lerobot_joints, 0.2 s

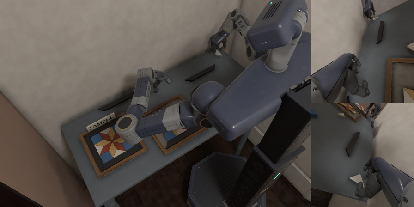R joints 22 60 3 26 33 -96 -105, 592 -307 30, 0 0 -100, 14 99 0, 23, tips 17 20 106, 16 74 108, 6 43 74, -10 40 66, -22 39 59. L joints 58 72 -96 93 82 -49 -18, 510 170 88, 0 0 -100, -64 77 0, 33, tips 16 -14 108, 16 -80 110, 6 -43 74, -10 -40 66, -22 -39 59. Torso joints 608. Base. Camera -273 571 1133, 54 -25 -81, -51 -86 -8
{"right_j1.pos": 21.9, "right_j2.pos": 59.8, "right_j3.pos": 3.0, "right_j4.pos": 26.2, "right_j5.pos": 33.1, "right_j6.pos": -95.7, "right_j7.pos": -105.0, "right_grip.pos": 24, "right_thumb_x.pos": 16.5, "right_thumb_y.pos": 20.4, "right_thumb_z.pos": 106.2, "right_index_x.pos": 16.4, "right_index_y.pos": 73.5, "right_index_z.pos": 107.9, "right_middle_x.pos": 6.1, "right_middle_y.pos": 43.4, "right_middle_z.pos": 73.8, "right_ring_x.pos": -9.7, "right_ring_y.pos": 40.4, "right_ring_z.pos": 65.7, "right_little_x.pos": -21.5, "right_little_y.pos": 39.3, "right_little_z.pos": 59.5, "left_j1.pos": 57.5, "left_j2.pos": 71.8, "left_j3.pos": -96.2, "left_j4.pos": 92.5, "left_j5.pos": 81.7, "left_j6.pos": -48.8, "left_j7.pos": -17.5, "left_grip.pos": 34, "left_thumb_x.pos": 15.5, "left_thumb_y.pos": -13.8, "left_thumb_z.pos": 108.5, "left_index_x.pos": 15.9, "left_index_y.pos": -80.0, "left_index_z.pos": 109.7, "left_middle_x.pos": 6.2, "left_middle_y.pos": -43.5, "left_middle_z.pos": 74.2, "left_ring_x.pos": -9.6, "left_ring_y.pos": -40.2, "left_ring_z.pos": 65.7, "left_little_x.pos": -21.6, "left_little_y.pos": -39.4, "left_little_z.pos": 59.1, "t1.pos": 608.0, "forward.pos": 0.0, "left.pos": 0.0, "turn_left.pos": 0.0}

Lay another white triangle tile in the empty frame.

{"right_j1.pos": 21.8, "right_j2.pos": 59.5, "right_j3.pos": 3.0, "right_j4.pos": 26.6, "right_j5.pos": 33.1, "right_j6.pos": -95.8, "right_j7.pos": -104.8, "right_grip.pos": 24, "right_thumb_x.pos": 16.5, "right_thumb_y.pos": 20.2, "right_thumb_z.pos": 106.2, "right_index_x.pos": 16.3, "right_index_y.pos": 73.6, "right_index_z.pos": 107.9, "right_middle_x.pos": 6.1, "right_middle_y.pos": 43.4, "right_middle_z.pos": 73.9, "right_ring_x.pos": -9.8, "right_ring_y.pos": 40.4, "right_ring_z.pos": 65.5, "right_little_x.pos": -20.9, "right_little_y.pos": 39.1, "right_little_z.pos": 58.7, "left_j1.pos": 57.5, "left_j2.pos": 71.8, "left_j3.pos": -96.2, "left_j4.pos": 92.5, "left_j5.pos": 81.7, "left_j6.pos": -48.8, "left_j7.pos": -17.5, "left_grip.pos": 34, "left_thumb_x.pos": 15.5, "left_thumb_y.pos": -13.7, "left_thumb_z.pos": 108.5, "left_index_x.pos": 15.9, "left_index_y.pos": -80.2, "left_index_z.pos": 109.7, "left_middle_x.pos": 6.2, "left_middle_y.pos": -43.7, "left_middle_z.pos": 73.7, "left_ring_x.pos": -9.6, "left_ring_y.pos": -40.2, "left_ring_z.pos": 65.8, "left_little_x.pos": -21.4, "left_little_y.pos": -39.3, "left_little_z.pos": 59.1, "t1.pos": 608.0, "forward.pos": 0.0, "left.pos": 0.2, "turn_left.pos": 0.0}
